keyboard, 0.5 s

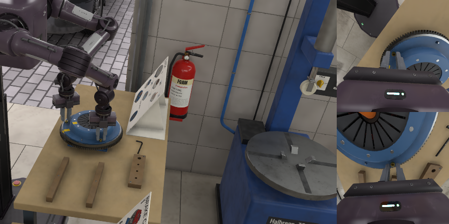R -142 1030 1443, 0 100 0, 97 0 23, 17. L -320 1028 1558, -1 100 0, 83 0 56, 17. Base. Camera 1119, 8 51 86, 99 -15 0

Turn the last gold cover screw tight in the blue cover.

R> a1 f8 w4 q15 L> d4 f9 q15
